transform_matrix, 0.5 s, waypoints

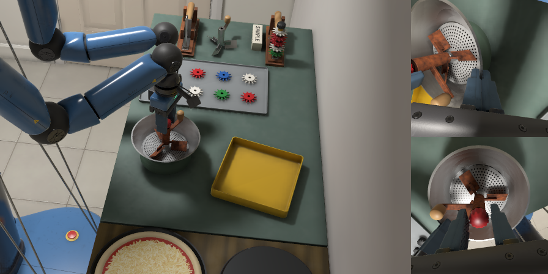R 436 101 131, 0 0 -100, -29 -96 0, 36. L 418 191 77, 11 -50 -86, -18 84 -51, 4. Base. Camera 622 -952 1217, -5 69 -73, 99 14 6
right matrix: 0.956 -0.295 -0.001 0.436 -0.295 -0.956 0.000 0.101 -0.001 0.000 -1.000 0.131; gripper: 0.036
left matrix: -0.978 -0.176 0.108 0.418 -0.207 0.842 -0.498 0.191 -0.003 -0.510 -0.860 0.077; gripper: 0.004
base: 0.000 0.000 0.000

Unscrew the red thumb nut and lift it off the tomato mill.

right matrix: 0.192 -0.981 0.000 0.437 -0.981 -0.192 0.001 0.101 -0.001 -0.001 -1.000 0.131
left matrix: -0.979 -0.178 0.100 0.418 -0.204 0.855 -0.477 0.191 -0.001 -0.488 -0.873 0.076; gripper: 0.000
